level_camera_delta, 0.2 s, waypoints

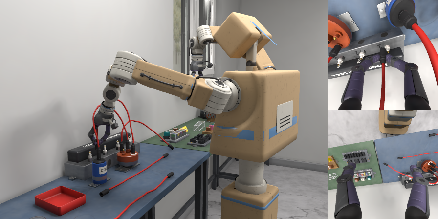R 168 124 1501, 0 100 0, -63 0 -78, 126, tips 0 -74 146, 0 74 147. L -284 318 1195, -33 92 22, -66 -6 -75, 9, tips 0 12 144, 0 -13 146. Base. Camera 465, 0 15 99, 100 0 0

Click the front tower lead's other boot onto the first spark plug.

R500500500 L481502501504500498491t500461471i500556443 B500500500
